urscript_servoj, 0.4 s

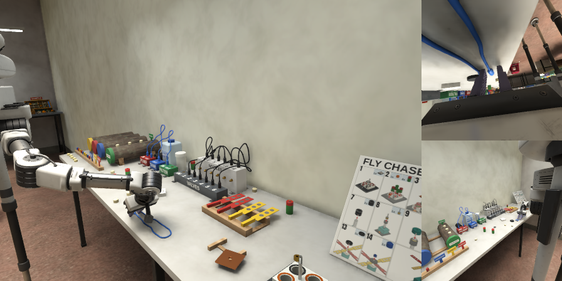R joints 76 77 -96 65 119 -102 61, 649 -271 20, -25 66 -71, -94 -34 0, 24. Torso joints 617. Base. Camera 597 -1282 504, 34 91 -22, 93 -36 -4
servoj([1.3193, 1.3386, -1.6725, 1.1349, 2.0833, -1.7809, 1.0722])
rq_move(200)
set_torso([0.617])
set_base([0.000, 0.000, 0.0000])

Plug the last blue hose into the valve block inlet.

servoj([1.3118, 1.3443, -1.6899, 1.1492, 2.0983, -1.7580, 1.0821])
